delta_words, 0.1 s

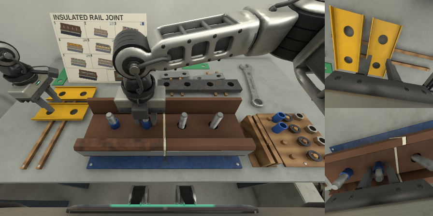R -49 320 196, 0 100 0, 100 0 0, 37. L -424 376 306, -1 100 0, 0 0 -100, 40. Base. Head 0 53. Camera 444, 0 80 60, 100 0 0

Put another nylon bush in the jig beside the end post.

R right 1 up 16 L right 0 B500500500
